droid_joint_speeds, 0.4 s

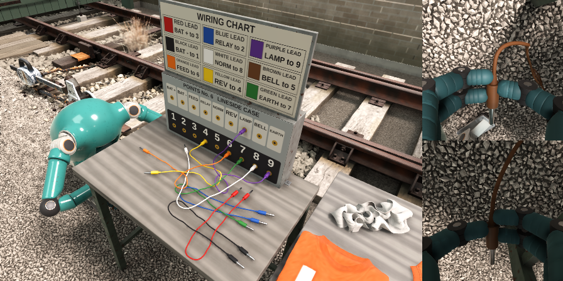R joints 79 67 -61 136 53 -90 55, 394 -173 297, 0 -1 -100, 85 52 0, 5, tips 0 -12 127, 12 8 130, -12 11 131. L joints 74 60 -55 135 -129 96 37, 388 151 294, 0 0 -100, 67 -74 0, 5, tips 0 12 128, 12 -8 129, -12 -11 130. Torso joints 14. Base. Camera 1529 -747 1705, -47 64 -62, 80 60 1

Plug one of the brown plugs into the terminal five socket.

[-0.01, -0.01, 0.03, 0.00, 0.00, -0.02, -0.01, 1.00, 0.000, 0.000, 0.000, 0.000, 0.000, 0.000, 0.000, 0.000, 0.000, 0.00, 0.00, 0.01, 0.00, 0.01, 0.01, 0.00, 1.00, 0.000, 0.000, 0.000, 0.000, 0.000, 0.000, 0.000, 0.000, 0.000, 0.006, 0.000, 0.000, 0.000]
